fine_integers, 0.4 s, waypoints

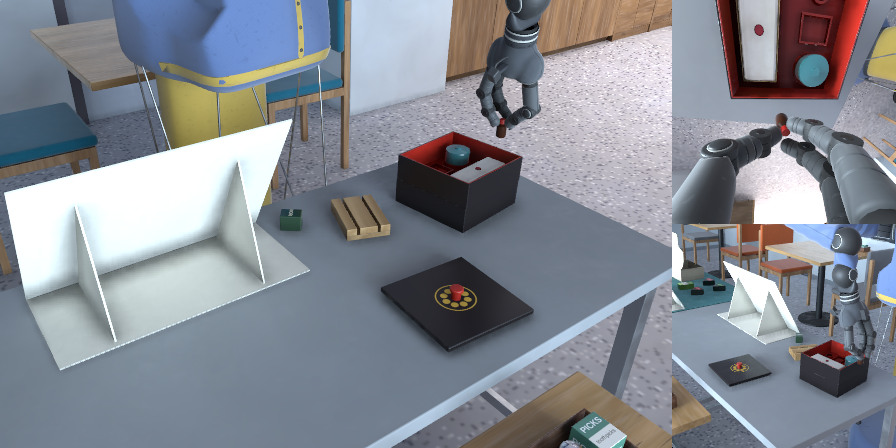R 719 117 159, -18 24 -95, -98 1 19, 1, tips 0 -14 176, 15 13 178, -15 6 176. Camera 1361 -988 653, -61 60 -52, 70 71 0
71931,11712,15850,-21293,22057,4692,65,0,-1365,17594,1517,1257,17850,-1517,642,17645

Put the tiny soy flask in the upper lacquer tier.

70562,7390,21460,-21342,22054,4710,34,0,-929,17421,1517,749,17672,-1517,615,17634
